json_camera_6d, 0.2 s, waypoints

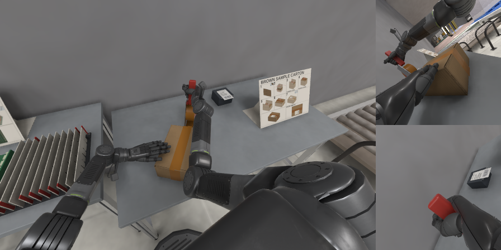R -26 -201 792, -80 -38 46, 60 -47 65, 0, tips 27 52 113, 21 44 90, 6 32 76, -9 27 73, -20 28 74. L -167 178 733, 41 50 76, -84 53 10, 30, tips 56 -104 74, 27 -144 97, 4 -153 102, -18 -145 97, -40 -123 85. Base. Head -32 46. Camera 701, 0 -69 -72
{"right": {"position": [-0.026, -0.201, 0.792], "rotation": [0.026, -0.795, -0.606, 0.597, -0.474, 0.647], "gripper": 0.000, "thumb": [0.027, 0.052, 0.113], "index": [0.021, 0.044, 0.090], "middle": [0.006, 0.032, 0.076], "ring": [-0.009, 0.027, 0.073], "little": [-0.020, 0.028, 0.074]}, "left": {"position": [-0.167, 0.178, 0.733], "rotation": [0.356, 0.681, -0.640, -0.841, 0.532, 0.097], "gripper": 0.030, "thumb": [0.056, -0.104, 0.074], "index": [0.027, -0.144, 0.097], "middle": [0.004, -0.153, 0.102], "ring": [-0.018, -0.145, 0.097], "little": [-0.040, -0.123, 0.085]}, "base": [0.000, 0.000, 0.000], "head": [-0.560, 0.803]}

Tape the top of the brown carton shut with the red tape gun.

{"right": {"position": [-0.026, -0.204, 0.811], "rotation": [0.030, -0.870, -0.491, 0.610, -0.373, 0.699], "gripper": 0.000, "thumb": [0.030, 0.066, 0.106], "index": [0.020, 0.037, 0.085], "middle": [0.006, 0.032, 0.071], "ring": [-0.008, 0.026, 0.071], "little": [-0.019, 0.025, 0.066]}, "left": {"position": [-0.170, 0.185, 0.738], "rotation": [0.362, 0.672, -0.646, -0.855, 0.516, 0.058], "gripper": 0.015, "thumb": [0.056, -0.104, 0.074], "index": [0.026, -0.139, 0.102], "middle": [0.003, -0.147, 0.109], "ring": [-0.017, -0.141, 0.102], "little": [-0.039, -0.123, 0.085]}, "base": [0.000, 0.000, 0.000], "head": [-0.558, 0.803]}
